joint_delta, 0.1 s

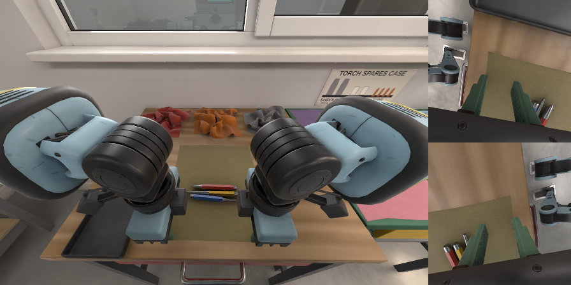R joints 130 30 -85 131 97 -93 13, 360 -85 815, 0 1 -100, -100 1 0, 37. L joints 139 31 -93 132 100 -86 9, 364 92 815, 0 0 -100, 100 -1 0, 36. Torso joints 243. Base. Head 0 42. Camera 246 0 1149, 74 0 -67, 0 -100 0

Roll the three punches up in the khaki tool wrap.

R490500491504484505502500 L491499493502486504502500
